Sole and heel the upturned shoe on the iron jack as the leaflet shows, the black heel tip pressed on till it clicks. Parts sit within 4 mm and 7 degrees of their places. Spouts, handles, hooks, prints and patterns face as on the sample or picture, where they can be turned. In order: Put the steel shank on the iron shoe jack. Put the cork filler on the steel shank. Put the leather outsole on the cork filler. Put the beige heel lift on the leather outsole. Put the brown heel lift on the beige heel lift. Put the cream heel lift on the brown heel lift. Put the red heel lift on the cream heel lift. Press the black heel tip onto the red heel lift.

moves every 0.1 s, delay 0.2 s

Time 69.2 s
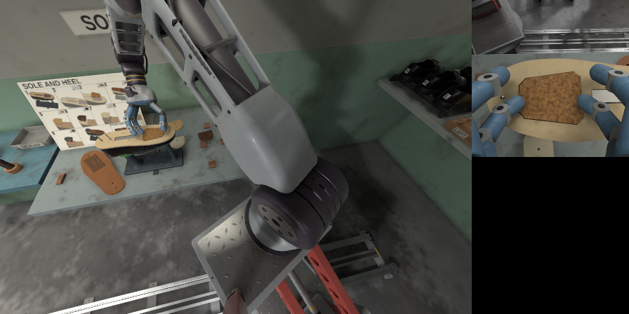C556 R421606352512577437402499480089t518447647i518552646m482538647r482462647e468505335

Rt500489500i500511500m500516503r500484503
Rm500523502r500478501
Rm500526499r500472499
Rm500518497r500468496
R503502499t500509500i500497500m500507496r500484496
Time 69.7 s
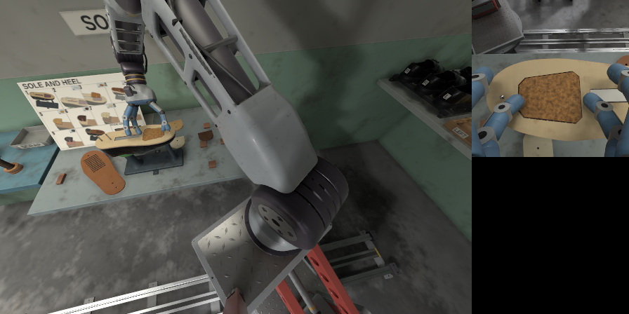C556 R420605352512577438402499480121t518432647i518568646m482555651r482459651e468505335

R504500499t500515500i500494500m500498497
R504496500t500511500i500491500m500493499r500486496
R501490500t500506500i500490500m500491500r500496498
R499487500i500495500m500496500
R500488500i500495500m500496500
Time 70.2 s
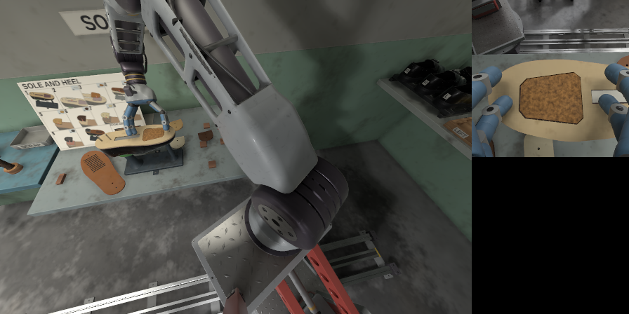C556 R421604352512577437402499480101t518444647i518561647m482561647r482445647e468503334

R500491500t500501500i500495500m500496500
Rt500502500i500496500
Ri500494500m500495500r500506500
Rt500510500i500484500m500484500r500518499
Rt500499500i500499500m500499500r500500499
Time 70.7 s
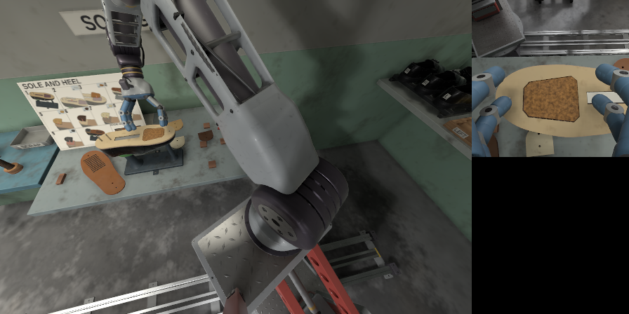C556 R421600352512577437402499480091t518446647i518554647m482554647r482447647e469502333

Rt500499500r500495500
R497500501501499501500t500493500i500511500m500510500r500487500
R493499502502498502500t500494500i500509500m500508500r500491500
R486498503503497503500
R479498505503496505500
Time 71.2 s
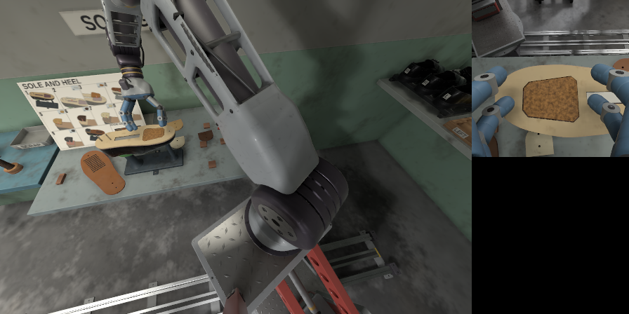C556 R420600352512578438402499479091t518446647i518553647m482553647r482447647e469502333

R470498506505495507500
R463498508507494509500
R456498509509493510500
R451501509510492511500
R448502508512492512500
